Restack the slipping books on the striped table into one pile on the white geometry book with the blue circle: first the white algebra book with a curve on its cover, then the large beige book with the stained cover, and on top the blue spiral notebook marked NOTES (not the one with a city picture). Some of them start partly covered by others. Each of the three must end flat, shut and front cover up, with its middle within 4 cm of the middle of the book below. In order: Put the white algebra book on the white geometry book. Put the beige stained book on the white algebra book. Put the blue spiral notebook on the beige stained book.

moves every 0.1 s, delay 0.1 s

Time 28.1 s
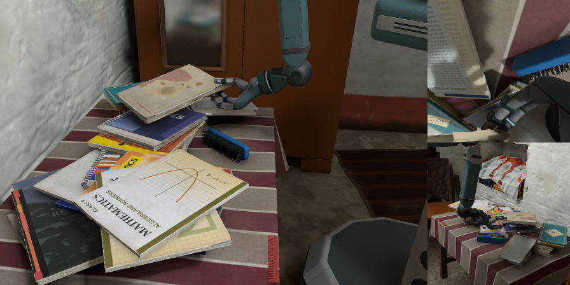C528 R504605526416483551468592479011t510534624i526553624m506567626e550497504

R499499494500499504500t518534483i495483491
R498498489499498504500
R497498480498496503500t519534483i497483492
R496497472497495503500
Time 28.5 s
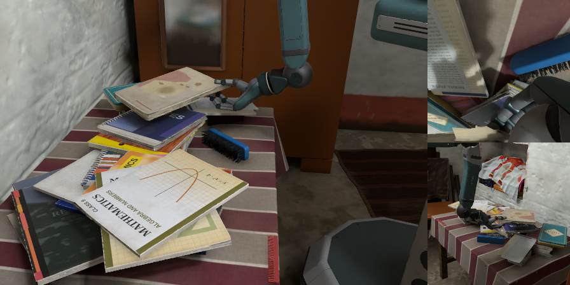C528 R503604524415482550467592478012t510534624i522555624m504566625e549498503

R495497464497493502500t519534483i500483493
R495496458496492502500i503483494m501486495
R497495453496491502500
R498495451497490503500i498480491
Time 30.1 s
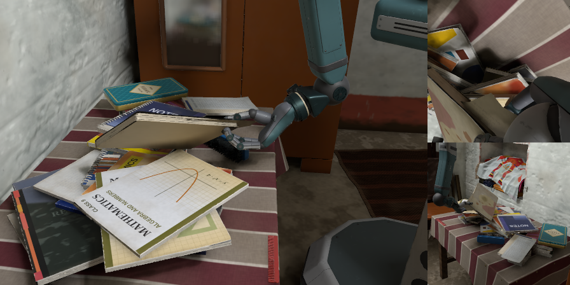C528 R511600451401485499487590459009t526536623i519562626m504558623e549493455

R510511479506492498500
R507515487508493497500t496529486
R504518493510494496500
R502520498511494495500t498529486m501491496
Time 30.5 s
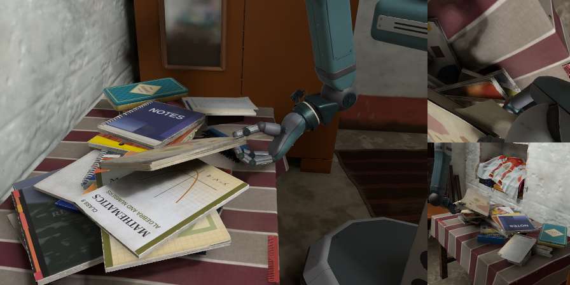C528 R515604441401490487495594465010t521536624i522562626m504561624e551494448

R501519500511495494500
R500517500511495494500
R500513500510495495500
R500509500508496495500
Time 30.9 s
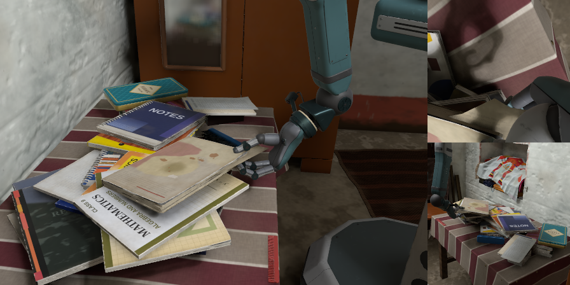C528 R515613441402501479506598481010t518537623i522561626m505563624e551496448

R500505500505497496500t500527487m500488495
R500503499503498497500
hold
hold
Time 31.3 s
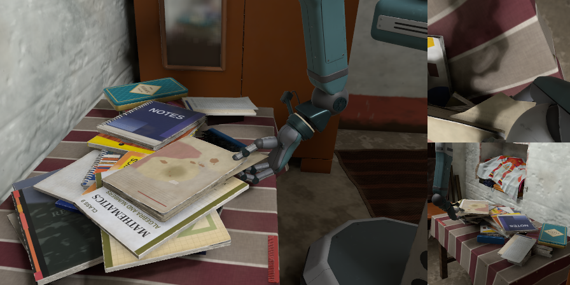C528 R515616441404508475511599490010t518538623i522561626m505564625e551495449

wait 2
R500499499500500499500
R500500498500500498500t500526488m500487494
hold
R500500498
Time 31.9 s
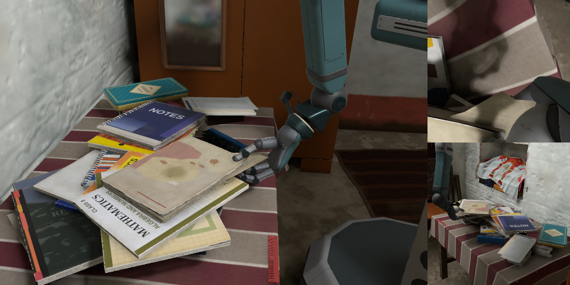C528 R515616440404510475513599490010t517538623i522561626m505564625e551494449

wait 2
R500500499500500499500t499522490i498477490m500488495
Rt499509497i499490497m500495498
Rt500499500i499501500m500501500
Rt500498500i499503500m500503500
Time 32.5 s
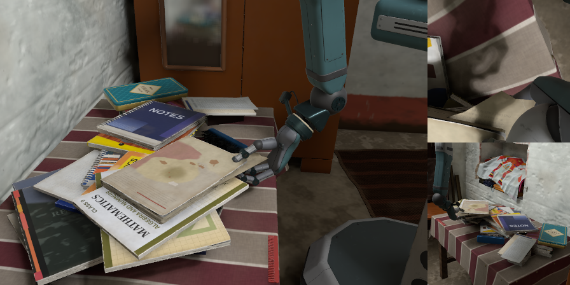C528 R515617440404510475513599490011t517537623i523562627m505565625e551494448

Rt500496500i500504500m500504500
Rt499487501i499511499m500510500
Rt499487501i499510498m499509500
Rt499490501i499505499m499503500
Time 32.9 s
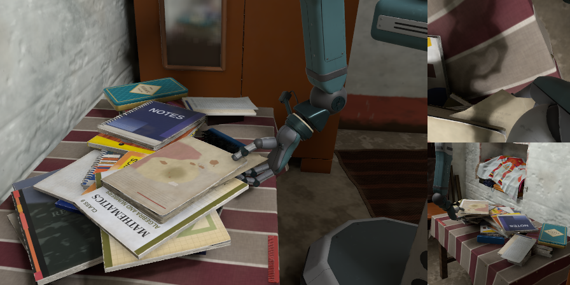C528 R515616440404511475513599490028t516529624i522570626m505573626e551494448

Rm499498500
Rm500497500
Ri500499500m500498500
R503500501
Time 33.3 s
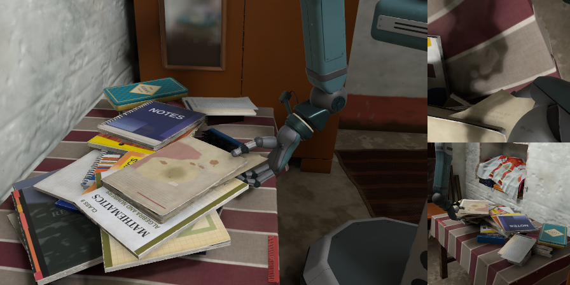C528 R515616440404511475514599490036t516522624i521573625m504573625e551494448

R507500502
R513500504
R516500506
R515499505
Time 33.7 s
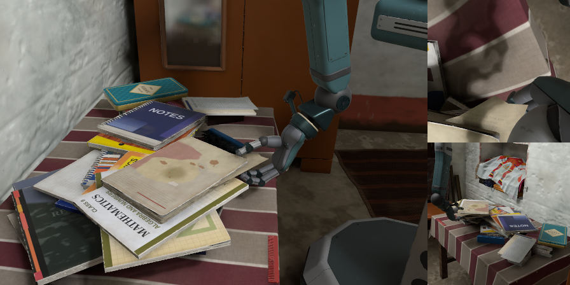C528 R519617441404511475514599490036t516522624i521573625m504572625e551494448

R512500504
R507500502
hold
hold
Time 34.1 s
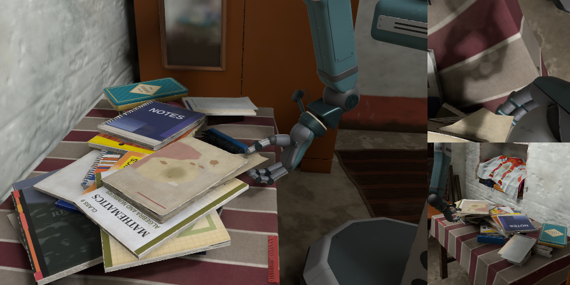C528 R523617442404511475514599490036t516522624i521573625m504572625e551495448

hold
R497499505501501497500
R494499511503503494500
R490498519504505490500
R487497525504507487500
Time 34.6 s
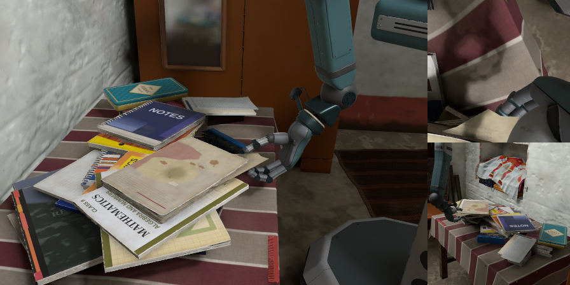C528 R522617444404515476517598491036t516522624i521573625m504572625e551493450

R486497529504508485500
R485497529504508484500
R482494525504507484500t500505499i500496499m500498499
R479491520504506483500t499503500i500496500m500496500
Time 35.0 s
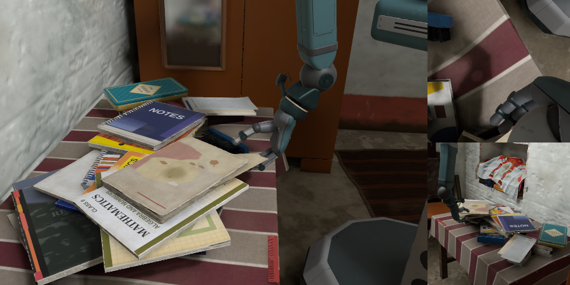C528 R516616455407535488536593494036t516522624i521572625m504572625e551482459

R477489515504505482500t500508498i500495499m500497499
R476488511503504482500t500502500i500498500m500497500
R478488507503503484500t501507499i500496499m500498499
R481491503502501488500t500498502i500500501m500499501
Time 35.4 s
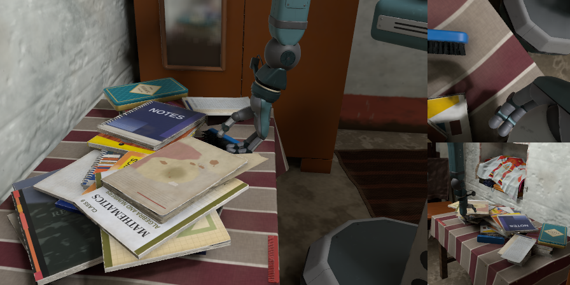C528 R508613462418556496557582496025t516528623i521567625m504568625e553473465

R486495498501500493500t500507498i500495499m500497499
R489498494501499497500t499497501i500502501m500501501
R491500491500498499500i500502500m500501500
R492500490500498500500i500503501
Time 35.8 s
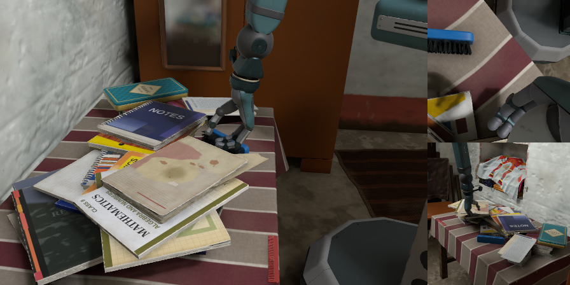C528 R501611462425566498566575497019t515531623i521565625m504566625e554472465

R491500489
R491500489500498500500m499501501
R491501490500498500500
R492501490500498501500
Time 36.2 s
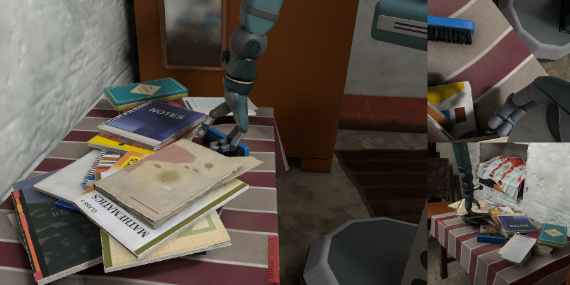C528 R498611458425566496566575499026t515527624i521568626m504567625e553474463

R492501489500498501500
R492500489500498500500m500501501
R492500489
R492500490500499500500m500502501
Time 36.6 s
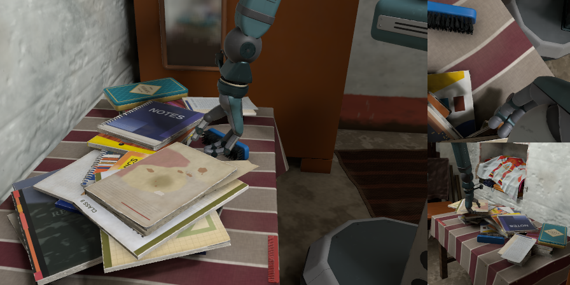C528 R495611453425566494566575501025t515527625i521568626m504566625e553475461

R494500492m500502501
R496501494500499500500
hold
hold
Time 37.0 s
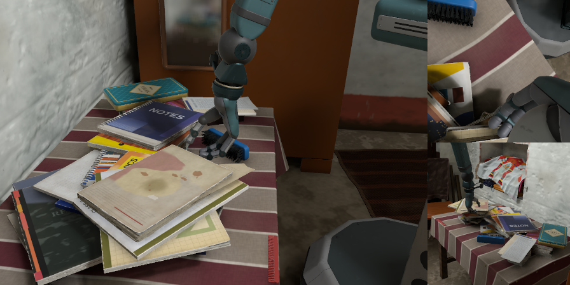C528 R492611450425566493566575502025t515527625i521568626m504567625e553476459

R499500500m499502501
hold
R500500500
R501500501m500500501
R503499503500501501500m500499500
R503497507499504502500
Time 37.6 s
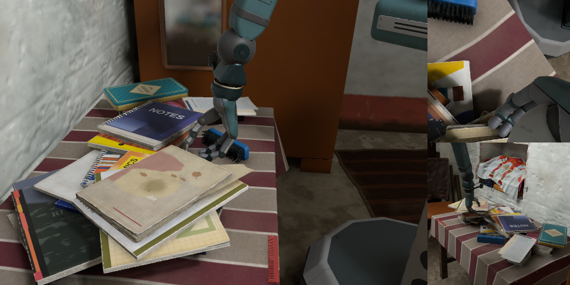C528 R492611450425566493566575502027t515527625i521568626m504569626e553477459

R503495510498507503500m500499499
R500493511497511504500
R497490511496514505500
R495488511495515505500
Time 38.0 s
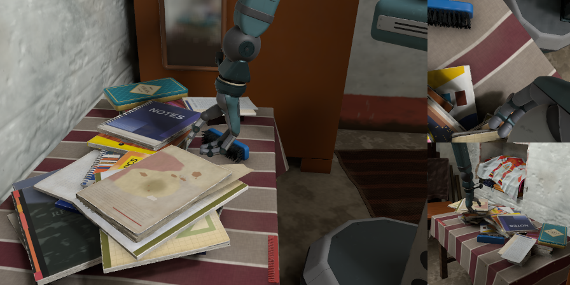C528 R493609453422563498563577494026t515527625i521568626m504568626e554474461

R493488511494516506500
R490490511494516506500
R487493511494516506500
R483496510493516507500
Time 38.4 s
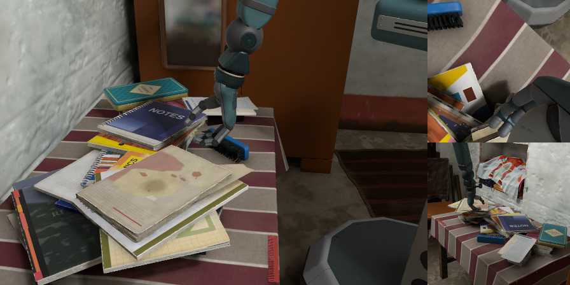C528 R490604458419557511553581475026t515527625i521568626m504568626e554471464

R480500510493516507500
R478502510493516506500
R476502511492516506500
R476503511492516507500
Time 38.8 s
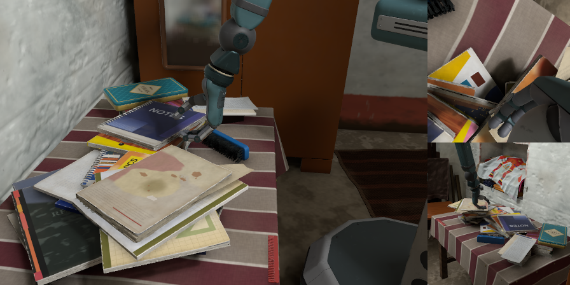C528 R482603463418551525538581456026t515527625i521568626m504568626e553474466

R476503511492515507500
R476503511492515506500
R476502512491515506500
R476503513491515507500
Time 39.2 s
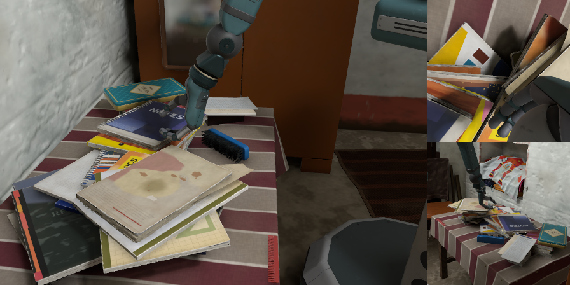C528 R472604468420548537519578440026t515527625i521568626m504568626e550479469

R476503513491514507500
R475504513491514507500
R474505513491514506500
R473508512491512506500
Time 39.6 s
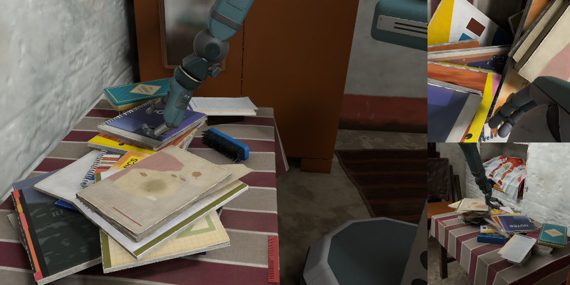C528 R462606474425546547498570429026t515527625i521568626m504568626e548486472

R472510511492511506500
R471512512492511506500
R470513512492510505500
R470514512492510505500
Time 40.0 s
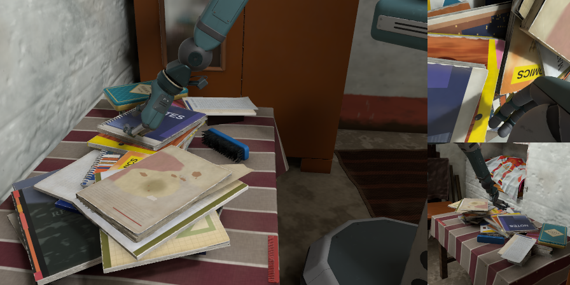C528 R450610479430546554480560423026t515527625i521568626m504568626e546497474

R470513512492510506500
R473512511493509506500
R477510510494507504500
R483507506496505503500
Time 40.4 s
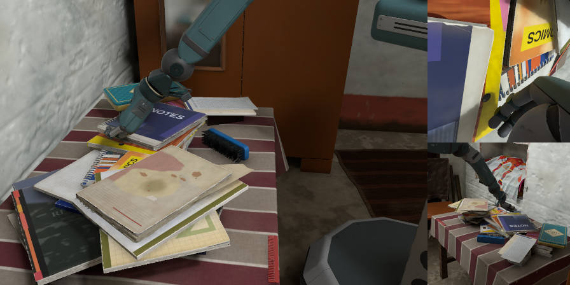C528 R438615485435548559465550421026t515527625i521568626m504568626e545513477

R490504504497503503500
R496502502
hold
hold
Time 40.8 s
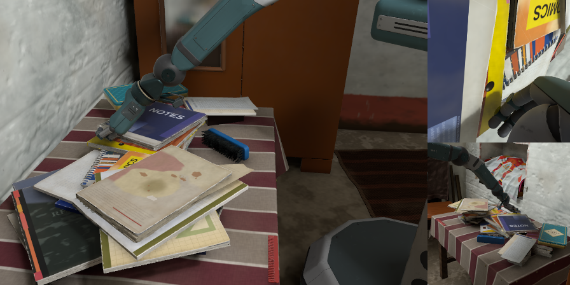C528 R434618487436549560459545420026t515527625i521568626m504568626e546522478

hold
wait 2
R499500500
hold
hold
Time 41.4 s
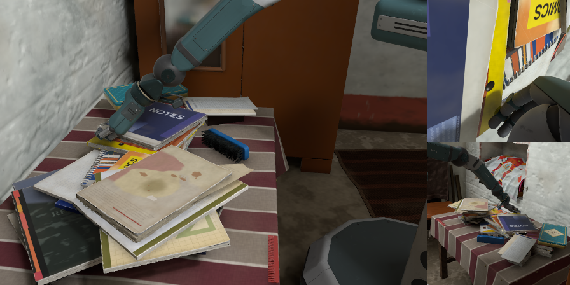C528 R433618487436548560459545420026t515527625i521568626m504568626e546522478

hold
R501500502
R502500503
R504501506500501500500
R506500508
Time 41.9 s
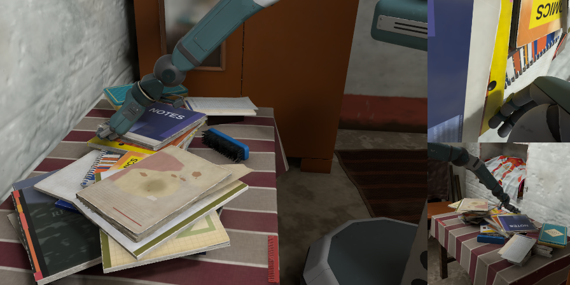C528 R434618487436548560459545421026t515527625i521568626m504568626e546522478

R508501509500501500500
R508500508500501500500
R508500508
R509500507500501500500
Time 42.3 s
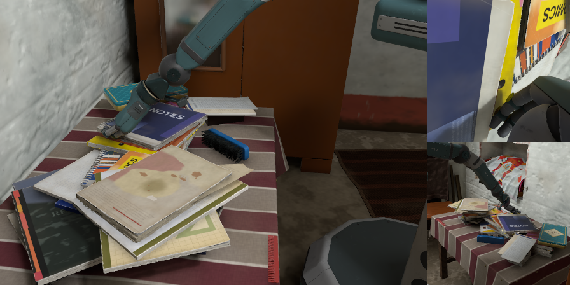C528 R437618491437548561457545421027t515527625i521569626m504568626e545519480

R510501507
R509500508500501499500i500497500
R509501508500501499500i500497499
R509500508500502500500
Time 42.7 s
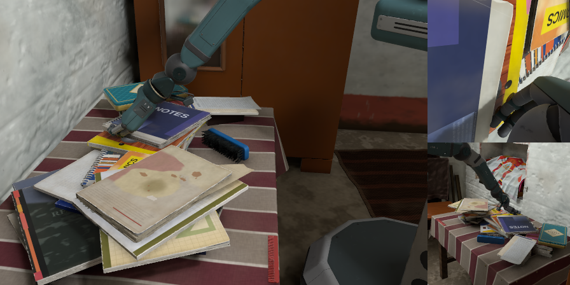C528 R440618494438548562457545422027t515527625i521569626m504568626e545515481

R509500507i500497499
R508500507
R506500505500501500500
R504500504i500497500
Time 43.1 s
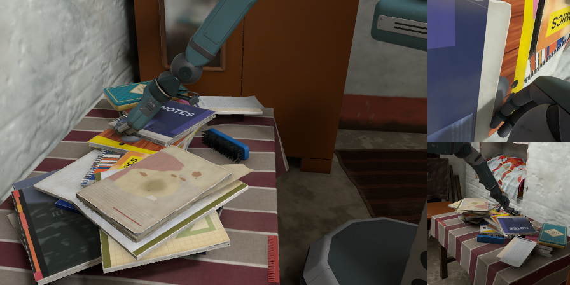C528 R444618496439548563455545423026t515527625i521568625m504568626e545512482

R503500502
hold
Ri500497499
hold
R500499500
R499498498
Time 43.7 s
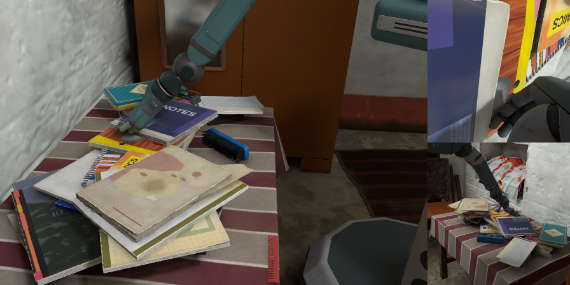C528 R444618497439548563455545423025t515527625i521566625m504568626e545511483

R498496496501499499500t500499500i500499500
R497488494503496499500i500501500
R497478494505494498500t500498500i500504501m500501500
R504471499508492497500
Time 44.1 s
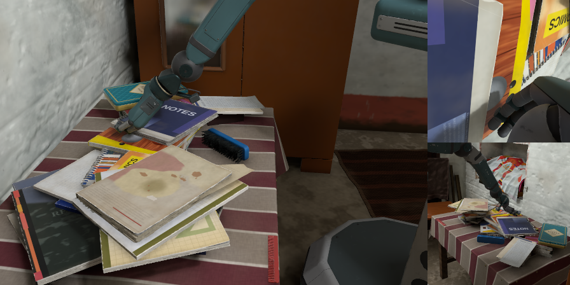C528 R444616495438548563457546422026t515526625i521565625m504568626e545509482

R513471507511491496500m500501500
R525479516513490496500i500501500
R535489522514490495500
R544499526514490494500
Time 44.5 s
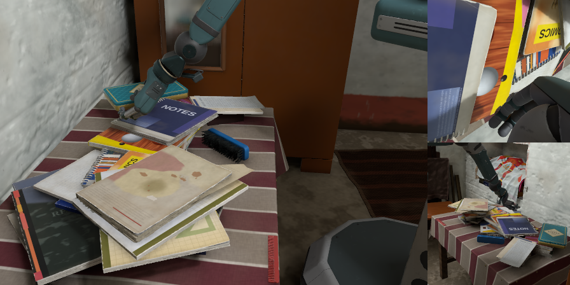C528 R448605497433542561469559425029t514525624i521569626m504569626e546495483

R548503528514491494500
R550506528514490494500
R551506527514490493500
R552506525513490493500
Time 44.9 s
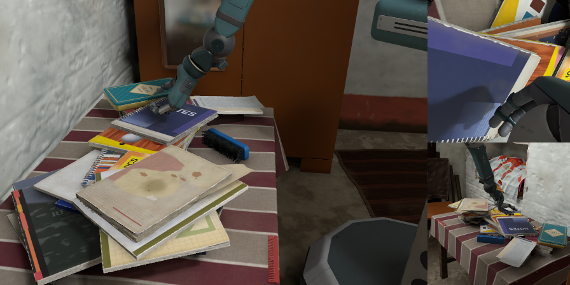C528 R467605507427535559484575436029t515525624i521569626m504569626e548485488

R552505523513490493500
R552505521512490493500
R551506519512490493500
R550507517511490493500
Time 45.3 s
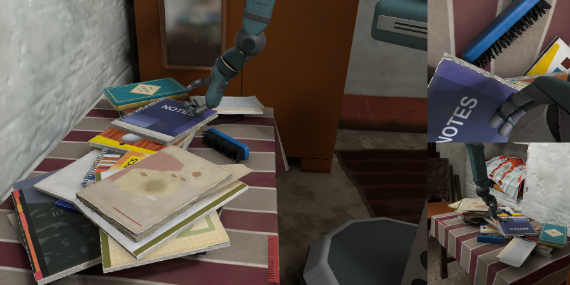C528 R488608515422532554501586450029t515525624i521569626m504569626e551480494

R547509515511490492500
R539515512510490493500
R529522509509490493500
R517529506507491494500
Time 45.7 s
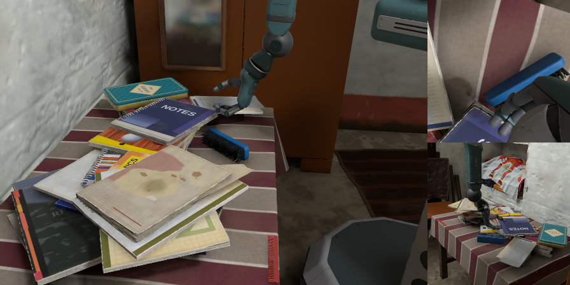C528 R506611521418532547516592465029t515525624i521569626m504569626e553479500

R508530504506492495500
R503525502504494497500
R501517501502496498500
R500508500501498499500
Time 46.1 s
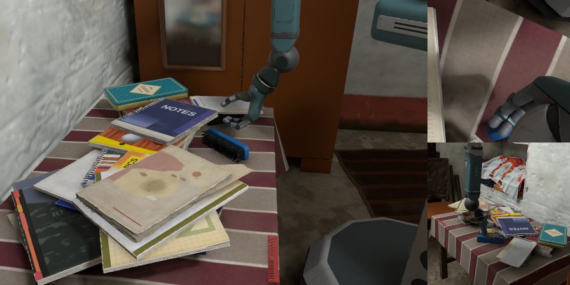C528 R511623522415534539526593475029t515525624i521569626m504569626e551489504

hold
hold
R496500502
R491500505
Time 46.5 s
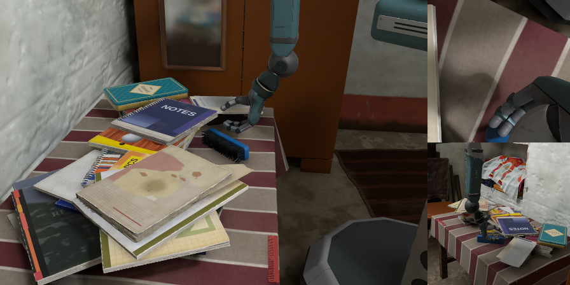C528 R511625522414535538528593477029t515525624i521569626m504569626e550491504

R486500507
R483500507500501500500
R484500506
R486500505
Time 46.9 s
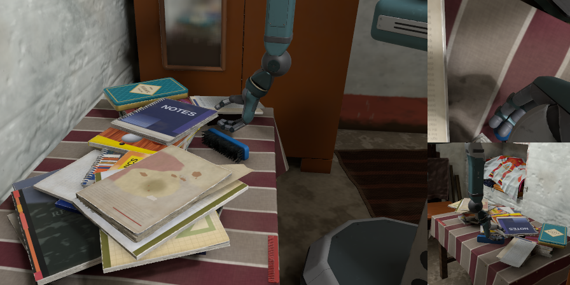C528 R506625524415535539527593477029t515525624i521569626m504569626e550492504

R490499504
R493500503
R496500502
hold
